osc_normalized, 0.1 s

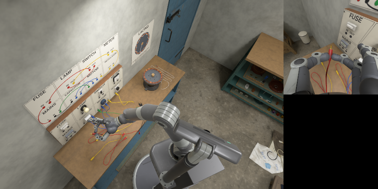R 377 477 1154, 7 87 -49, 100 -8 0, 4, tips 0 -16 160, 30 92 177, 0 12 161, -30 92 177. Base. Camera -119 443 2381, 47 -26 -85, -38 -92 7

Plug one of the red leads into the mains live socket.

[-0.001, 0.002, -0.003, 0.000, 0.000, 0.000, 1.00, 0.000, 0.000, 0.000, 0.000, 0.011, -0.007, 0.000, 0.000, 0.000, 0.000, 0.000, 0.000, 0.000, 0.000, 0.000]
